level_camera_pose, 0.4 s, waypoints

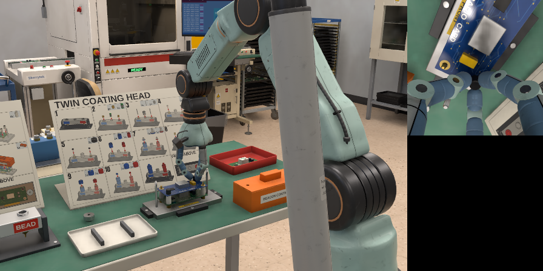R -23 464 1171, 1 100 0, -54 0 84, 10, tips 0 -13 147, 11 6 147, -12 6 147. Base. Camera 1394, 0 29 96, 100 0 0
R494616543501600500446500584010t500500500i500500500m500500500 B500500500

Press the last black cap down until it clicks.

R494615543501600500446500584015t500497500i503502500m497502500
